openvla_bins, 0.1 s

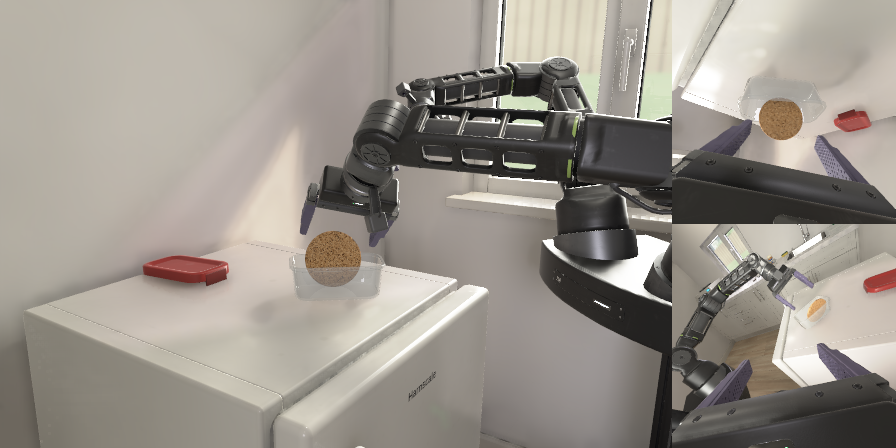R 184 -146 1214, -10 66 -74, -91 24 35, 110. L 6 12 935, -21 48 85, -97 -18 -14, 106. Camera 1192, 0 -97 -23

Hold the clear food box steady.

128 128 128 128 128 128 255 129 119 124 128 128 128 255
